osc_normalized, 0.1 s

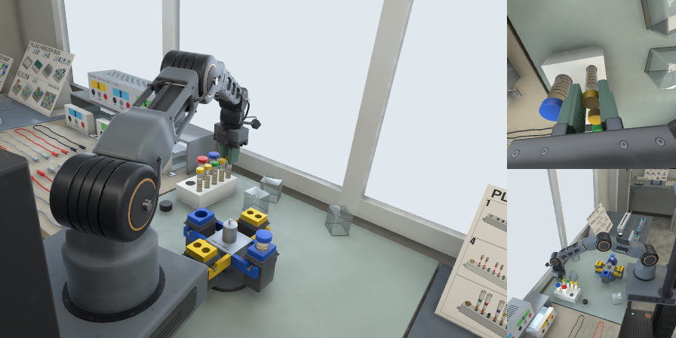R 657 116 120, 0 0 -100, -20 -98 0, 19. Base. Camera -281 -369 591, 83 35 -43, 43 -90 9

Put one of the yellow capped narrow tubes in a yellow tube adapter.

[0.000, 0.000, 0.018, 0.000, 0.000, 0.000, 0.78, 0.000, 0.000, 0.000]
